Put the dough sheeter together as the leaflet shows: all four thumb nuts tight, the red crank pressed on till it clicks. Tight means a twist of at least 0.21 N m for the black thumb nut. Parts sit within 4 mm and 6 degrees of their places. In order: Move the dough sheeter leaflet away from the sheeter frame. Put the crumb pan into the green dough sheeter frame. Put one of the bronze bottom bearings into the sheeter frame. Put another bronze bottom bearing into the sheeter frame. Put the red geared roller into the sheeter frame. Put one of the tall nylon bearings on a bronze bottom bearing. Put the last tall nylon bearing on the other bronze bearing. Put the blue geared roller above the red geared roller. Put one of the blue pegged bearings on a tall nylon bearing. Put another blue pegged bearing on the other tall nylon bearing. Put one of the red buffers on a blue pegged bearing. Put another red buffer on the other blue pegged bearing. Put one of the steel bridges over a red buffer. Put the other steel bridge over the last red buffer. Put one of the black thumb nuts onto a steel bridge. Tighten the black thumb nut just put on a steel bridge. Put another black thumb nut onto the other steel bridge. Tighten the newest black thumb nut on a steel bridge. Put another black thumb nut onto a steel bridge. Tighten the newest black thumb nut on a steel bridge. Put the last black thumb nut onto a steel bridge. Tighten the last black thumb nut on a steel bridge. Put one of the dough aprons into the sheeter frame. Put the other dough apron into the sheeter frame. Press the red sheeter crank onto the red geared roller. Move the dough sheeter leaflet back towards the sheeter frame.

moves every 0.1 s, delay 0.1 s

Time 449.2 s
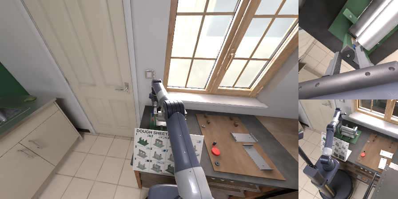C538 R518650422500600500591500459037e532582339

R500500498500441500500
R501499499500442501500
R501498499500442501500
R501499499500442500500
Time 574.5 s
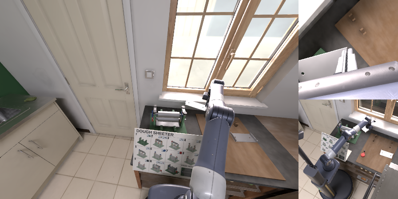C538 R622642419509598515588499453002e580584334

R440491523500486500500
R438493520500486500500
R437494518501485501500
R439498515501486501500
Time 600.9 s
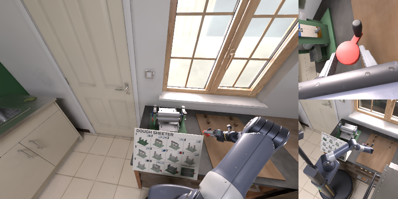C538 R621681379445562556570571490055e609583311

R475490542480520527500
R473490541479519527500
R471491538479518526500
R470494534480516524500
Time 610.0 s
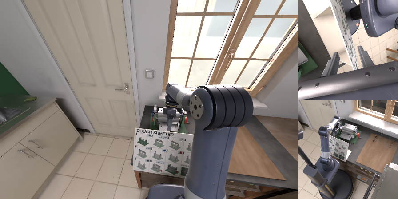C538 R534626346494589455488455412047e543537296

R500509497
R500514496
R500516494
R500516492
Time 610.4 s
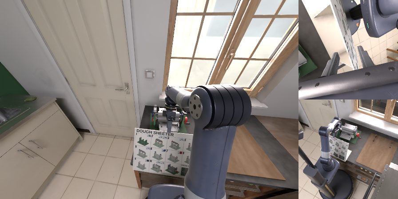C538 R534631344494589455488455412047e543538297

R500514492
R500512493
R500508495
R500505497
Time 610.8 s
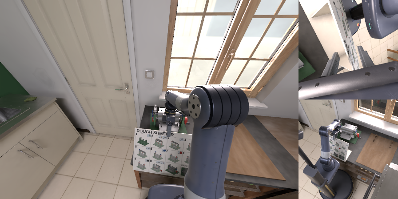C538 R534637342494589455488455412047e542538298

R500502498
hold
R501500499
hold
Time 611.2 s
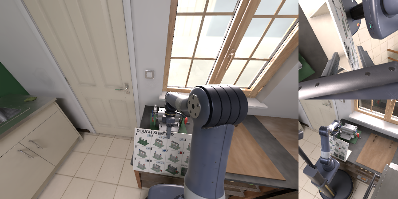C538 R534638341494589455488455412047e542538298

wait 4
R501500500
hold
hold
R501499499
R501499499500500500460
R501500499500500500460
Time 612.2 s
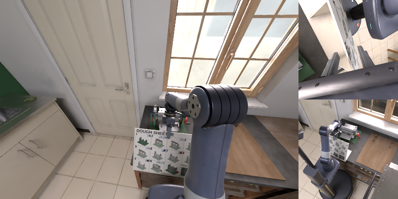C538 R534638341494589455488455412042e542538298

R500500499500500500460
R500499499500500500467
hold
hold
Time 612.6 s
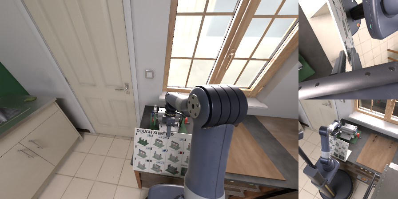C538 R534638341495589455488455412006e542538298

R501500499
hold
hold
hold
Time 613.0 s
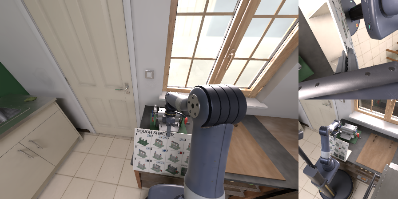C538 R534638341494588453488453413003e542539299

R501499501
R501496501
R501492503
R502487508
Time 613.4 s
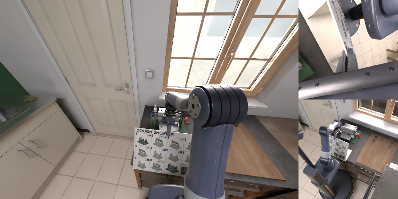C538 R534636342495589455488455412003e543538297

R503485515
R505488523
R505494527
R505501523
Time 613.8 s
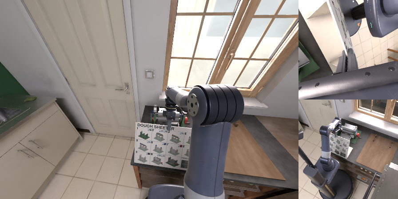C538 R535632351495589455488455412003e543541302

R503506515
R502507507
R501506501
hold
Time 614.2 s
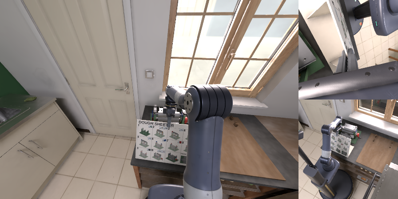C538 R536635355495589455488455411003e543543307

hold
R500498499499500501500
hold
hold
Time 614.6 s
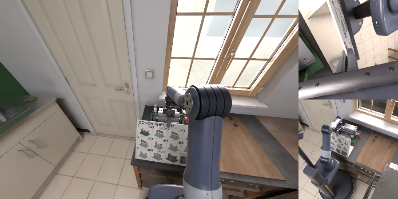C538 R536635355494589455489454412003e543543307

R501499499
R501501499
R501503499
R500504499
R500503499
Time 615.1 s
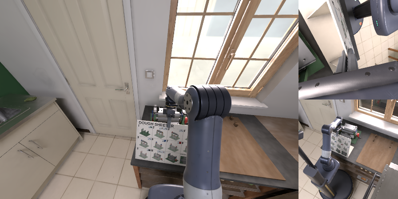C538 R536636355494589455488454412003e543544308

R501499499
R501498499
hold
hold
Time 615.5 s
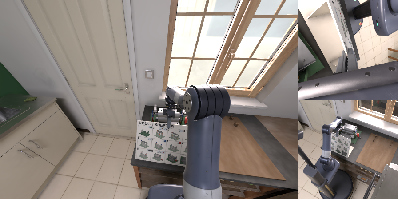C538 R536636355494589455488454412003e543544308

hold
hold
R500499499500500500539
R500499498501500500500
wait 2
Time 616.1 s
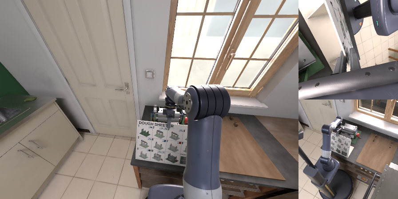C538 R536636355494589455488455412020e543544307

hold
hold
hold
hold
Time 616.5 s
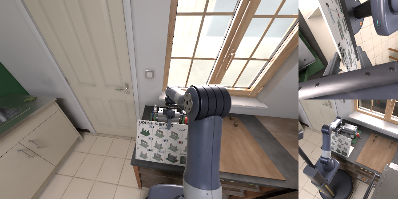C538 R536636355494589455488455412042e543544307

hold
R501498500
R501494502
R502487505
R503480508
R505471509
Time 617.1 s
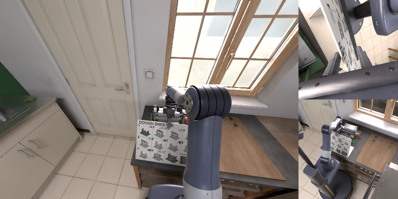C538 R536632357494589455488455412042e543543307

R509463509
R513458506501500500500
R515457503
R514463500501500500500
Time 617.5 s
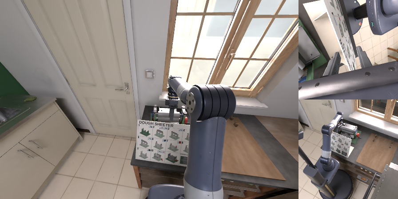C538 R540616361494590456488456411042e545542304

R510475499
R505487499
R502495499
hold
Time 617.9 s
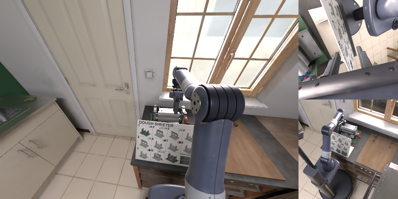C538 R544607361494590457488456411042e546541303

hold
hold
hold
hold
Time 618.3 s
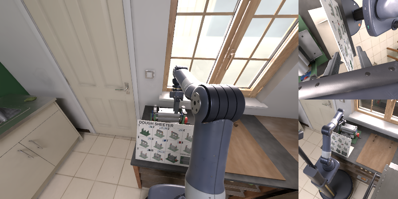C538 R544607361494590457488456411042e546541303

hold
hold
hold
hold
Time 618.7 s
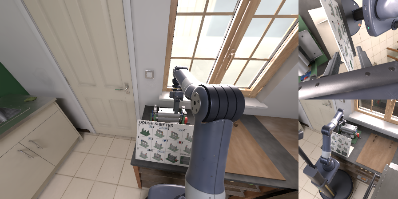C538 R544607361494590457488456411042e546541303

done
